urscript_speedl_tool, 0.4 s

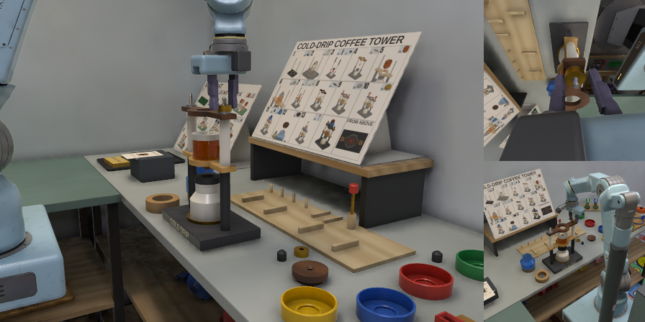R -22 66 833, 0 100 0, -75 0 -66, 34. Camera 1146, 0 21 98, 100 0 0

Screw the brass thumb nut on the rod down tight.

speedl(in_tool([-0.001, 0.001, 0.000, 0.00, 0.00, -0.03]), a=5)
rq_move(188)
